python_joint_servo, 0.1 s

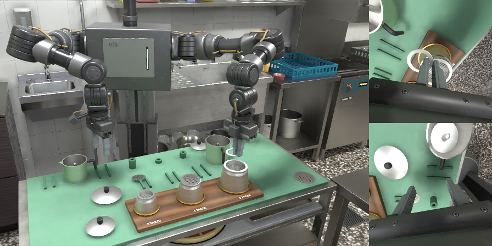R joints 104 9 -112 106 -68 8 57, 470 -71 135, 0 0 -100, -77 -64 0, 65. L joints 109 53 -120 100 -74 8 86, 505 423 145, 0 0 -100, 76 65 0, 8. Torso joints 839. Base. Camera 1535 187 727, -91 4 -41, 3 100 3
right.servo_j([1.810, 0.154, -1.948, 1.853, -1.182, 0.133, 0.989])
right.gripper.move(0.065)
left.servo_j([1.898, 0.918, -2.095, 1.745, -1.285, 0.147, 1.501])
left.gripper.move(0.008)
torso.move(0.839)
base.move(0.000, 0.000, 0.000)

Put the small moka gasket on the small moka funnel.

left.servo_j([1.856, 0.778, -2.050, 1.681, -1.274, 0.169, 1.751])
left.gripper.move(0.006)
